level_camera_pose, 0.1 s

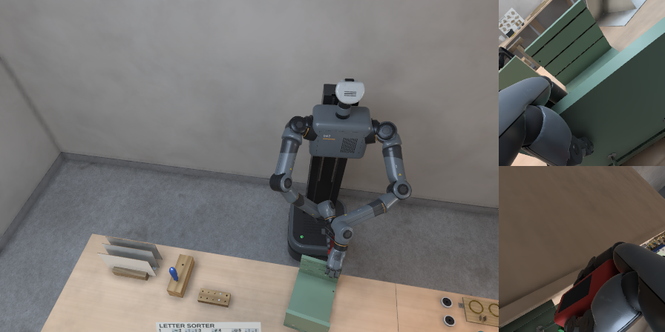R 372 1740 887, -32 3 -95, 83 50 -26, 35, tips 16 21 123, 26 71 125, 6 74 124, -14 66 120. L 321 1659 740, 0 100 -2, 34 2 94, 9, tips 16 -37 122, 25 -62 124, 6 -62 124, -14 -62 121. Base. Camera 1778, -3 77 64, 100 4 0
R593935472468503405583550474035t500500500i500500500m500500500r500500500 L580915435500600498534502594009t500500500i500500500m500500500r500500500 B500500500

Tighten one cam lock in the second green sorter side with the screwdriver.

R592935468467504406583550473020t506545480i498470489m500483495r500499501 L581919436500600500534500594000t509457473i498527487m500514494r501508498
